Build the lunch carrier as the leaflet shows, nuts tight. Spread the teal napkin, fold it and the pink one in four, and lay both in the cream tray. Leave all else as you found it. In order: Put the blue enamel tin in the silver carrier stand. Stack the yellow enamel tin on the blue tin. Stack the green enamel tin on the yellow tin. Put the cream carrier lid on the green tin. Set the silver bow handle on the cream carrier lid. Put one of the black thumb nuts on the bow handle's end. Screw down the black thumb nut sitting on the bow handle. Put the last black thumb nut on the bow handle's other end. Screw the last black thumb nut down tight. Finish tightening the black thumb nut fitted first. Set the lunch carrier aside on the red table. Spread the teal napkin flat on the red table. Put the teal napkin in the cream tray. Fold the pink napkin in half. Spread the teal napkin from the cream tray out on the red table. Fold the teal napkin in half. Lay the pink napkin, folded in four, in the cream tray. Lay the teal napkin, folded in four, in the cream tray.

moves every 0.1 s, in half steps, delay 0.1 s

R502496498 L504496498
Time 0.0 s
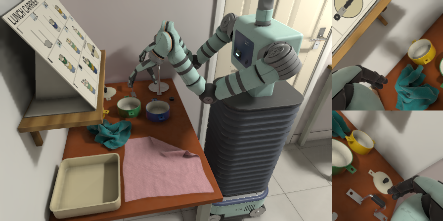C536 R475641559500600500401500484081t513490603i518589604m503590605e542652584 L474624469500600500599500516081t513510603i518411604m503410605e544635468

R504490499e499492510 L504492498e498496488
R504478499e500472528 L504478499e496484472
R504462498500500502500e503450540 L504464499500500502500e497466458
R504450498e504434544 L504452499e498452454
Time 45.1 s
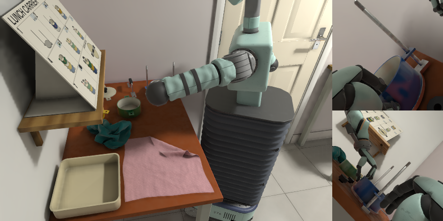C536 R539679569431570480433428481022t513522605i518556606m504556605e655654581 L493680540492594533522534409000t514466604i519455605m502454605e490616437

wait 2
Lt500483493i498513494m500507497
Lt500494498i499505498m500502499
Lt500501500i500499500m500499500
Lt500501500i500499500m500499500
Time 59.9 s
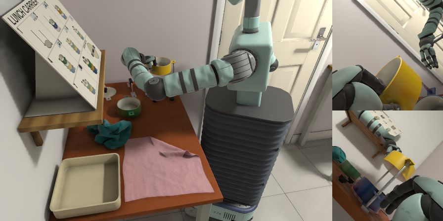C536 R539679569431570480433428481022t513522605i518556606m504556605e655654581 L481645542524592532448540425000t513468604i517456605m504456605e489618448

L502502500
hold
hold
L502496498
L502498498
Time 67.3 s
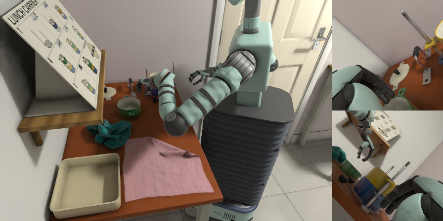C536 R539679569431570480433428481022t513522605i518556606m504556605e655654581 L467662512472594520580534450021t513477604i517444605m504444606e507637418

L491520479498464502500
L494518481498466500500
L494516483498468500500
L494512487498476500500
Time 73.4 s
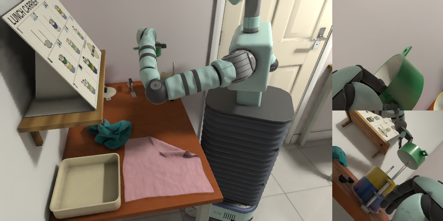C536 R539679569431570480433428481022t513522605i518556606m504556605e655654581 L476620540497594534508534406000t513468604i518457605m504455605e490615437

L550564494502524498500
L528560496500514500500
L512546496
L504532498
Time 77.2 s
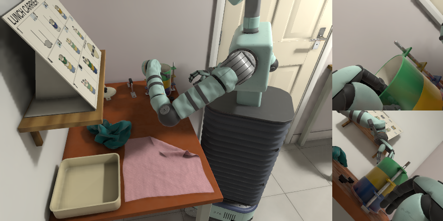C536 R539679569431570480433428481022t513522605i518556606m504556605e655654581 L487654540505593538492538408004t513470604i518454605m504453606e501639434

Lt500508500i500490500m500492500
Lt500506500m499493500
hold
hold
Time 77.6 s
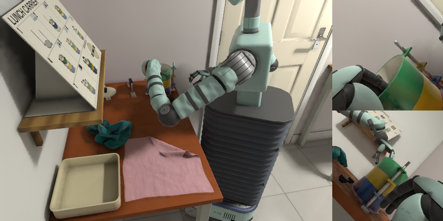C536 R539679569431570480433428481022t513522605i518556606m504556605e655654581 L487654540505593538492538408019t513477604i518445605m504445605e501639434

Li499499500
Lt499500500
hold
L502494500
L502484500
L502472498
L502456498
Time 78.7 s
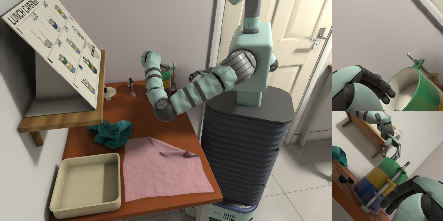C536 R539679569431570480433428481022t513522605i518556606m504556605e655654581 L487644540504593538492538408021t512478604i517444605m503444606e497633435

L502466500
L502482500
hold
hold
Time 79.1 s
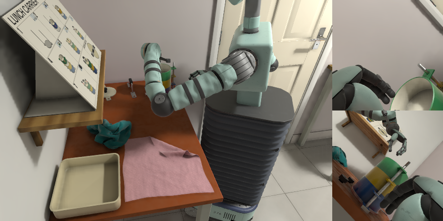C536 R539679569431570480433428481022t513522605i518556606m504556605e655654581 L487634540504593538492538408021t512478604i517444605m503444606e495628436

hold
L515490488
L529480478
L546468464
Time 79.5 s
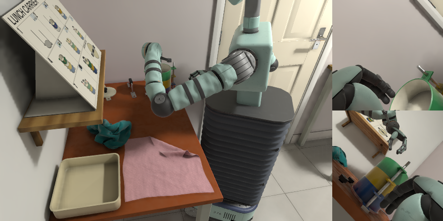C536 R539679569431570480433428481022t513522605i518556606m504556605e655654581 L489633538505593538492538408021t512478604i517444605m503444606e495628434

L561460454
L564458451
L561462454
L548470464
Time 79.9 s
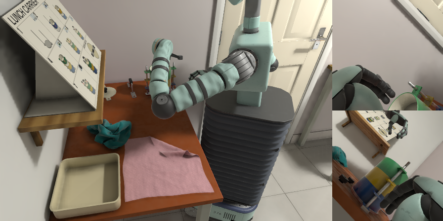C536 R539679569431570480433428481022t513522605i518556606m504556605e655654581 L502625529504592538492538408021t512478604i517444605m503444606e496623425

L531480478e504490483
L517488490
hold
hold
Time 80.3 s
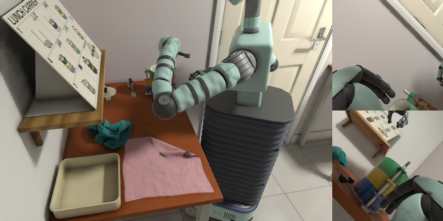C536 R539679569431570480433428481022t513522605i518556606m504556605e655654581 L507622525504593538492538408021t512478604i517444605m503444606e497619421

hold
B500499496
B501498484
B501495467
B501493452
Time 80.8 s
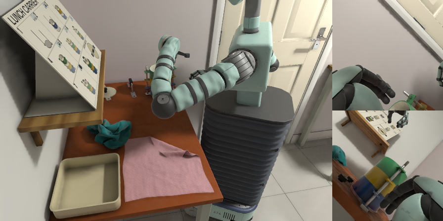C536 R540679570431570482433428483022t513522605i518556606m504556605e657654580 L508622527505592538490538408021t512478604i517444605m503444606e495619423

B502491441
L504496501 B502490435
B502490434
B502491439
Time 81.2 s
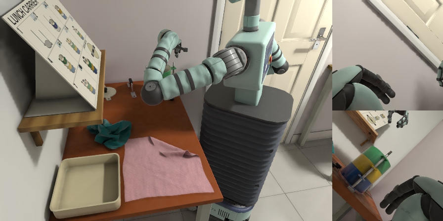C536 R553679583429570493431428494022t513522605i518556606m504556605e670654572 L514622546512593536475538411021t512478604i517444605m503444606e484619445

B502492448
B501494462
B501497478
hold
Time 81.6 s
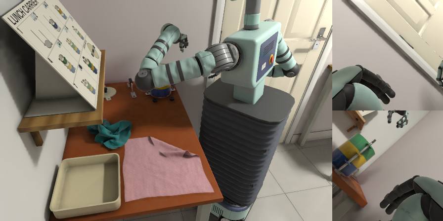C536 R567679593428570505431428506022t513522605i518556606m504556605e680654563 L522622562517593534461538416021t512478604i517444605m503444606e476619467

hold
hold
hold
hold
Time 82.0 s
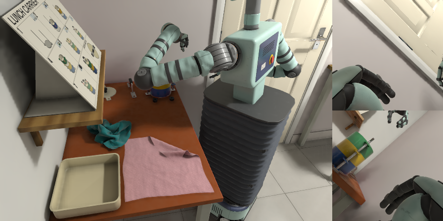C536 R567679593428570506431428506022t513522605i518556606m504556605e681654563 L522622563518593534460538417021t512478604i517444605m503444606e476619469

L488502502498494500500t500502500i500498500m500497500
L468508504498486498500t500507500i500493500m500493500
L448514507496476497500
L433516511494468497500
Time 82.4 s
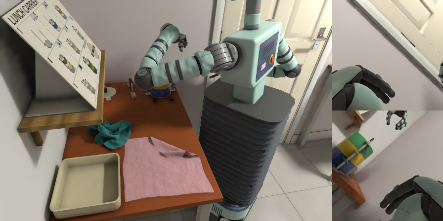C536 R568679593428570506431428506022t513522605i518556606m504556605e681654563 L519623563517593533464537414025t512479604i517442605m503442606e476619468

L425520512492466497500
L423522512492464497500
L423522512494464499500
L423522514494464499500
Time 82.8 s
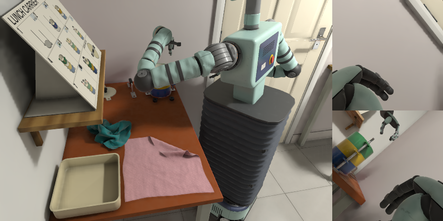C536 R567679593428570506431428506022t513522605i518556606m504556605e681654563 L503628566512594531488533406035t512484604i517437605m503437606e476619464

L421520514492462497500e501506506
L421520512492462497500
L421522512492464497500
L423522510494464499500
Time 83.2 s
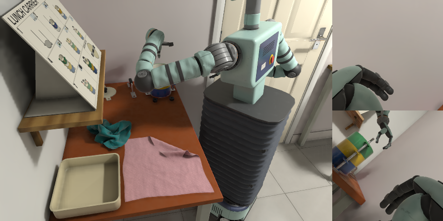C536 R567679593428570506431428506022t513522605i518556606m504556605e681654563 L485633569506596528516527405035t512484604i517437605m503437606e476619464

L422522508494462499500
L422524504492462497500
L423526500492464497500
L423528498492464499500
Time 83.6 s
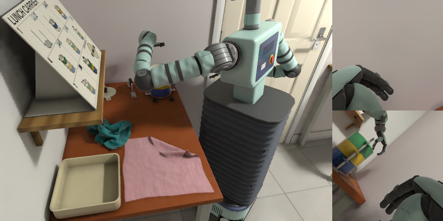C536 R567679593428570506431428506022t513522605i518556606m504556605e681654563 L467639570502597523542520412035t512484604i517437605m503437606e476620467

L423528498494464499500
L423528496494464497500
L425530493492462497500
L425530493492462499500
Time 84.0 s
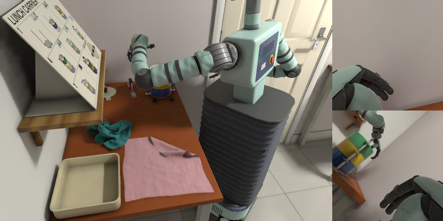C536 R567679593428570506431428506022t513522605i518556606m504556605e681654563 L449646569499598518565514425035t512484604i517437605m503437606e476621472

L426530489492464499500
L428532485492464497500
L431532479494464497500
L434534472492464499500
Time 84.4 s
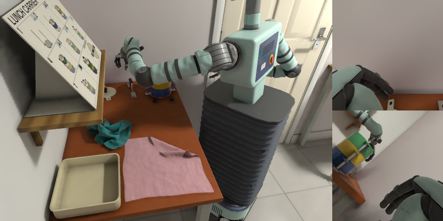C536 R567679593428570506431428506022t513522605i518556606m504556605e681654563 L432654566498599511583508445035t512484604i517437605m503437606e476621478

L433536468492462499500
L435536468492464497500
L439536467492466497500
L444532471494468499500
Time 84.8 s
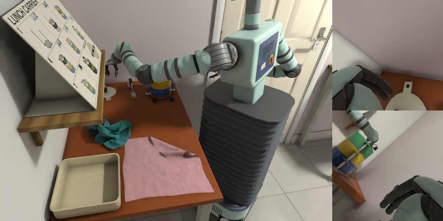C536 R567679593428570506431428506022t513522605i518556606m504556605e681654562 L418663559499600504595502469035t512484604i517437605m503437606e477622485

L459524477496476501500
L474514485496484501500
L489504491
hold
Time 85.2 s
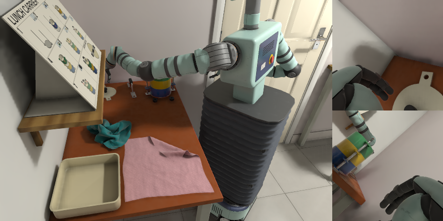C536 R567679593428570506431428506022t513522605i518556606m504556605e681654562 L408669554500600500599500488035t512484604i517437605m503437606e478621492

hold
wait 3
L502496500
L502496502
hold
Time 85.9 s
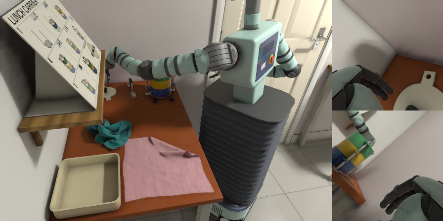C536 R567679593428570506431428506022t513522605i518556606m504556605e681654562 L407669554500600500599500488035t512484604i517437605m503437606e478621493

hold
hold
L502514500
L502532500
L502540500
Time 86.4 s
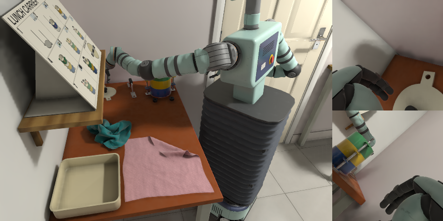C536 R567679593428570506431428506022t513522605i518556606m504556605e681654562 L407671554500600500599500488035t512484604i517437605m503437606e478622494

L502540500500498500500
L504534498
L504524498
L502512498
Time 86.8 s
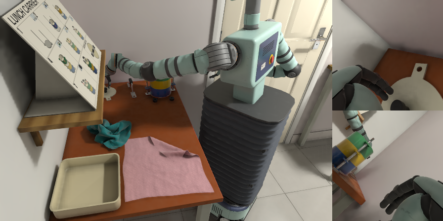C536 R567679593428570506431428506022t513522605i518556606m504556605e681654562 L407680554500600500599500489035t512484604i517437605m503437606e480625496

hold
hold
hold
Lt500495500i500505500m500506500
hold
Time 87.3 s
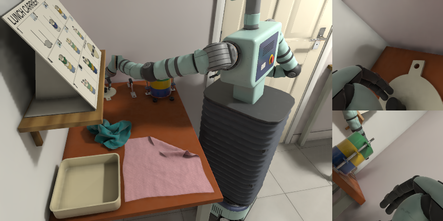C536 R567679593428570506431428506022t513522605i518556606m504556605e681654562 L407682554500600500599500489035t512484604i517437605m503437606e481625497

Li500505500m500506500
Lt500496500i500505500m500506500
Lt500496500i500505500m500506500
Li500505500m500506500
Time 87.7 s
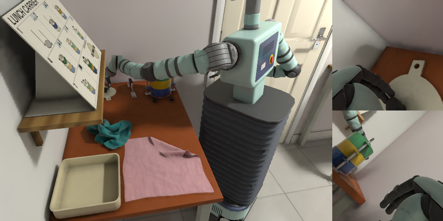C536 R567679593428570506431428506022t513522605i518556606m504556605e681654562 L407682554500600500599500489022t512479604i517443605m503445606e481625497

Lt500496500i500505500m500506499
Lt500501500i500505500m500501499
Lt500497500i500502500m500502499
Lt501490497i500504498m500504498
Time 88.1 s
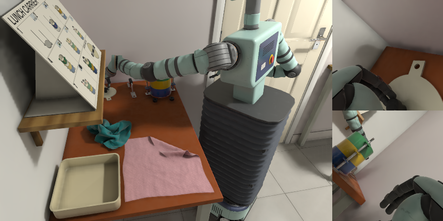C536 R567679593428570506431428506022t513522605i518556606m504556605e681654562 L407682554500600500599500489019t512479605i517448606m503448606e481625497

Lt502484495i500507497m500505498
Lt501487497i500506498
Li500507498m500505498
hold
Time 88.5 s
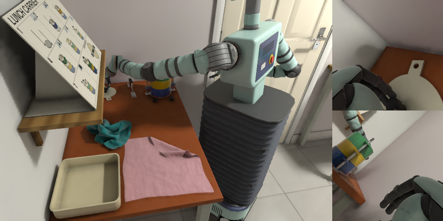C536 R567679593428570506431428506022t513522605i518556606m504556605e681654562 L407682554500600500599500489016t513477604i518448605m503448605e481625497

hold
L502482500
L504462498500502500500
L509442495500508500500
L519426490500514500500
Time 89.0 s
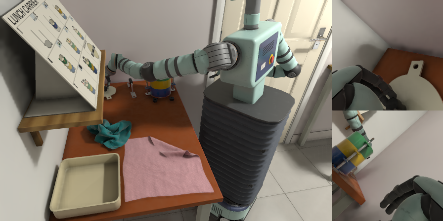C536 R567679593428570506431428506022t513522605i518556606m504556605e681654562 L408678554500600500599500489016t513477605i518448605m503448605e480624495

L530418484500522500500t501487496i499508497m501506498e479480434
L540418479502532500500t501485495i499509497
L544418478500536500500t501484495i499510497m501507498
L546416478500536498500
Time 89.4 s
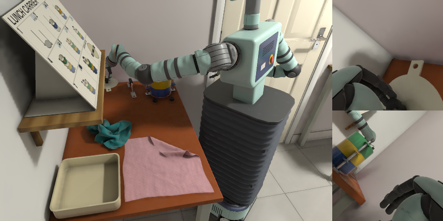C536 R567679593428570506431428506022t513522605i518556606m504556605e681654563 L413662551499600500596501472015t513476604i518449605m503448606e476621481

L546418478500536498500
L546418478500538498500
L548422480500538498500
L552428481500536498500
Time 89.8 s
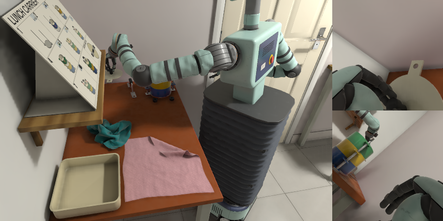C536 R567679593428570506431428506022t513522605i518556606m504556605e681654563 L422647547499600500587501450015t513476604i518449605m503448606e474615468

L559438484500536498500
L567452487502536498500
L578468492502536498500
L584482495500538500500
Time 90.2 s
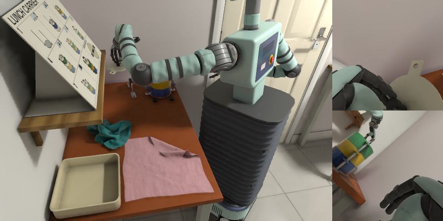C536 R567679593428570506431428506022t513522605i518556606m504556605e681654563 L435633544499600500568501426015t513476604i518449605m503448606e475609459

L589490499500538500500
L593494500500536498500
L595496500500536498500
L595496498500538498500
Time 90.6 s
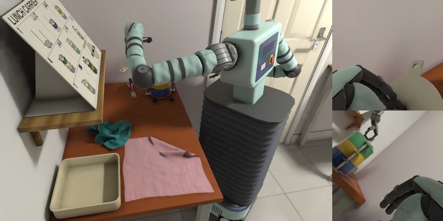C536 R567679593428570506431428506022t513522605i518556606m504556605e681654563 L454631543499600500545501411015t513476604i518449605m503448606e477608453

L595498498500538498500
L595498500500536498500
L595496500500536498500
L593496502500538498500
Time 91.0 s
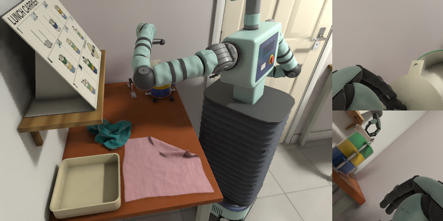C536 R567679593428570506431428506022t513522605i518556606m504556605e681654563 L474631543499600500519501402015t513476604i518449605m503448606e478608450

L578496512500536498500
L558496525500534498500e491522541
L525496539500532498500
L500496546502526498500
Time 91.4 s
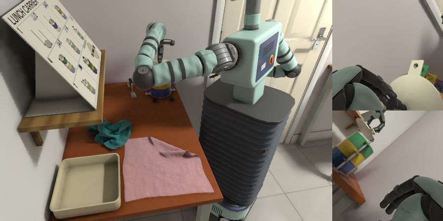C536 R567679593428570506431428506022t513522605i518556606m504556605e681654563 L490631545499600500495500400015t513476604i518449605m503448606e476611455

L493500539502518498500
L497504523500510500500
L499500508
L502498502
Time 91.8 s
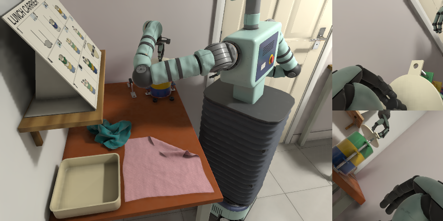C536 R567679593428570506431428506022t513522605i518556606m504556605e681654563 L490632554500600500477500403015t513476604i518449605m503448606e475614465

hold
hold
L502500498504502503500
L502504498509504505500
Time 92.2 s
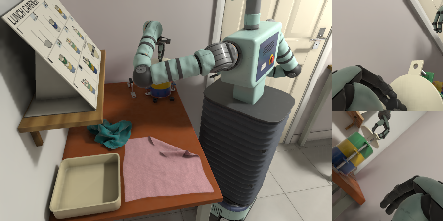C536 R567679593428570506431428506022t513522605i518556606m504556605e681654563 L490632555500600500477500403015t513476604i518449605m503448606e475614465

L504504498506504503500
L504504498504502503500
L502506498
L502508498
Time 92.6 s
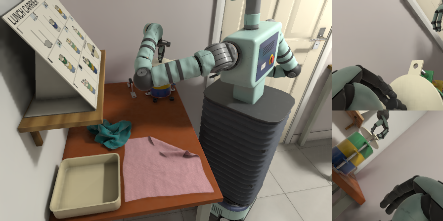C536 R567679593428570506431428506022t513522605i518556606m504556605e681654563 L490633555497600505475504403015t513476604i518449605m503448606e476617463

L502508500
L502508500
hold
hold
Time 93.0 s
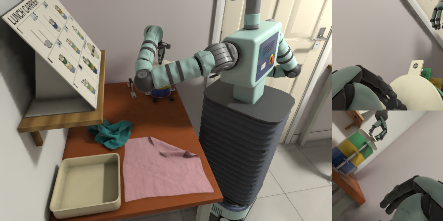C536 R567679593428570506431428506022t513522605i518556606m504556605e681654563 L490636555497600505475504403015t513476604i518449605m503448606e476619463

hold
L502510498
L502520498
L502518500
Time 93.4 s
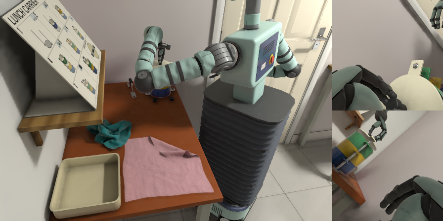C536 R567679593428570506431428506022t513522605i518556606m504556605e681654563 L490637555497600505475504403015t513476604i518449605m503448606e477620462

L502512500
L502506498
hold
hold
